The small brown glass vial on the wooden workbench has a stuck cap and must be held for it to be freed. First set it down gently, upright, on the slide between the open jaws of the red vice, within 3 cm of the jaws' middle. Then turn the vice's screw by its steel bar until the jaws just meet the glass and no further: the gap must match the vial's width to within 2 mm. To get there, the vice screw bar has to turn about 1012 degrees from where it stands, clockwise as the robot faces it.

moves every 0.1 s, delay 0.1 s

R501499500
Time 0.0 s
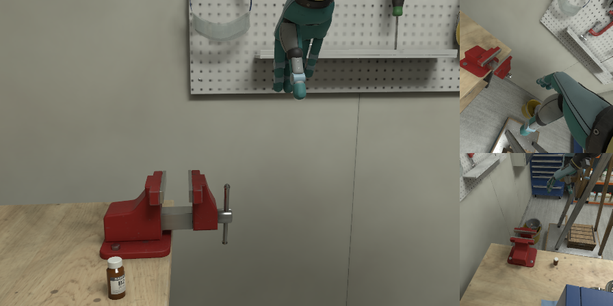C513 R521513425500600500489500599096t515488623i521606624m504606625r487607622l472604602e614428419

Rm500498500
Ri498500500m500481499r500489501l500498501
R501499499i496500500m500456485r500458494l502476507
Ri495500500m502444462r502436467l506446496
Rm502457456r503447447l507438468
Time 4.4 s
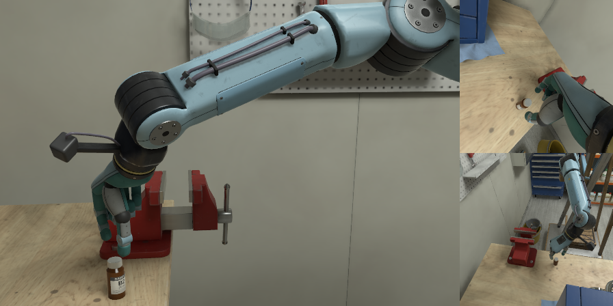C513 R455569410500600500440500580032t515514625i515579625m506543575r490540566l479539559e562493420

R501498500
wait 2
R501510500500501500500t500501500i500499500e498509502
R500521501t500505500i500495500
R500528502
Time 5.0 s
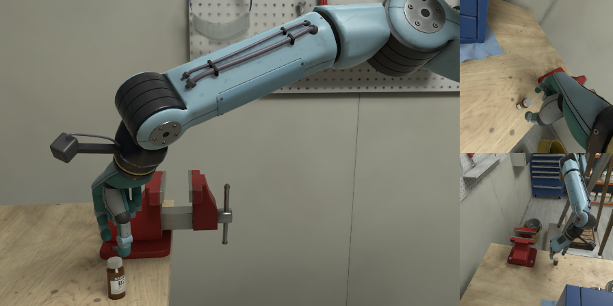C513 R455570410500600500440500580032t515515625i515579625m506543575r490540566l479539559e562493420

R499524502500501501500t500505500i500495500
R500515501t500504500i500495500
Rt500504500i500495500
R501501500t500504500i500495500
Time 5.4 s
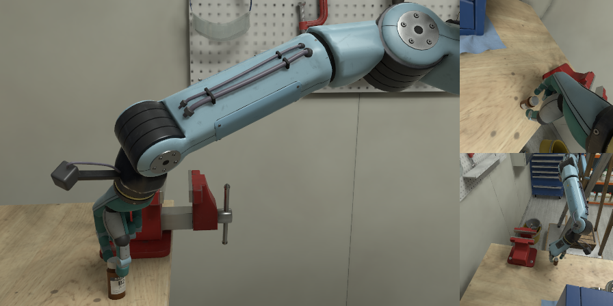C513 R455578411500600500441500581023t515520625i515573625m506543575r490540566l479539559e560498420

Rt500505500i500495500
Rt500505500i500495500
Rt500505500i500495500
Rt500505500i500495500
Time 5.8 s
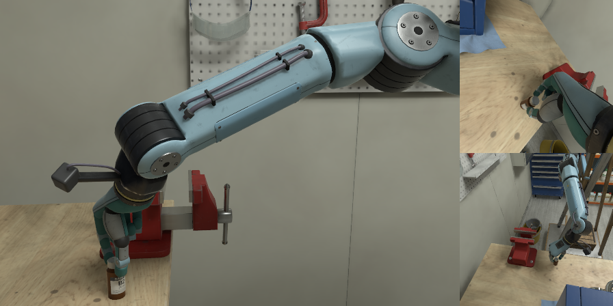C513 R455578411500600500441500581015t516526625i515567626m506543575r490540566l479539559e560499420

Rt500505500i500495500
Rt499505500i500494500
Rt500501499i500498499
Rt500507498i501492498m500500499r500500499
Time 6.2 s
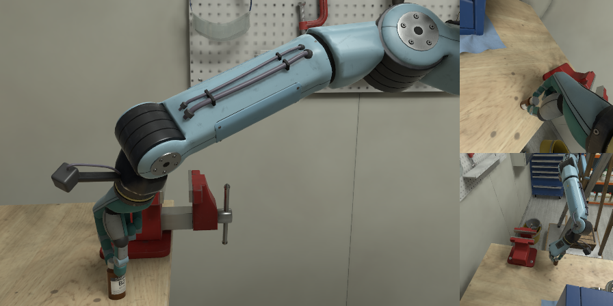C513 R455578411500600500441500581009t515529625i515563626m506543575r490540566l479539559e560499420

Rt501514495i502487495m500500497r500500497l500500498
R501492500t502518494i503483494
R501481500m500500497r500500497l501500497
R502466503t502517495m500500497r500500497
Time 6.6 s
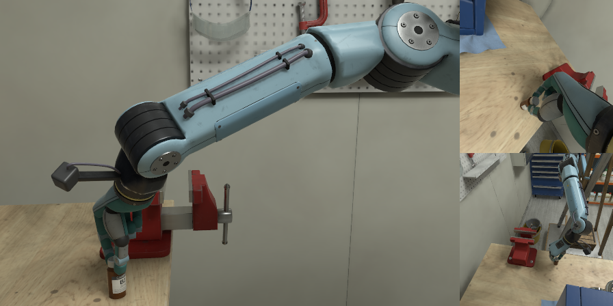C513 R455577411500600500441500581007t515531624i516562625m506544572r490540564l479539558e560498420

R504452507m500500497l501501497
R506443514500503500500m500500497r500500497
R508437521500507500500
R512440531500512499500t503517495m500500497r500501497l500500498e510473514
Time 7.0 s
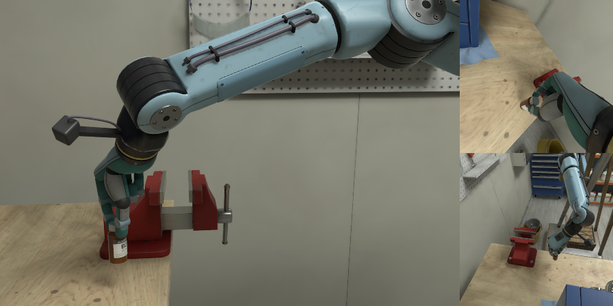C513 R456562414500600500443500582007t514531624i517562625m506544569r490540561l479540555e563490422

R516446541500516499500e510476518
R519456552500518500500
R521467558500519500500t504517495m500500497r500501498l500501498
R523478563500520500500
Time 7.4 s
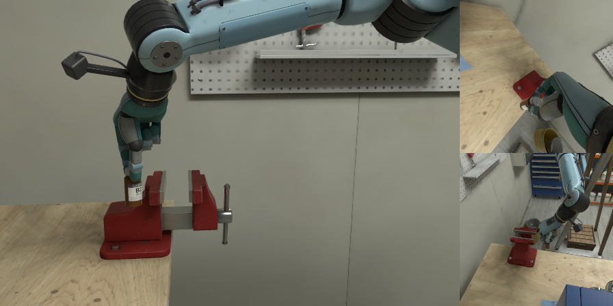C513 R460544429500600500459500591007t515531624i517562625m506544566r490541558l479540553e566481427

R524489566500520499500
R524495565500519500500m500501498r499501499l500501499
R523499563501517500500e507494530
R520503553500514500500
